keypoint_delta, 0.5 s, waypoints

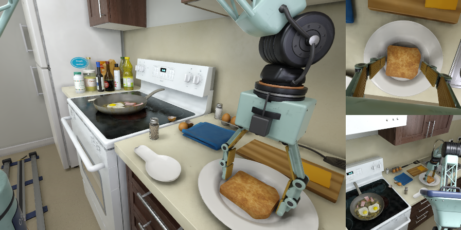R 214 312 330, 0 100 0, 65 0 -76, 128. Base. Camera 1259, 2 35 94, 100 -4 0

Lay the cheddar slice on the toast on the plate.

R507471504500500499500500499 B500501500
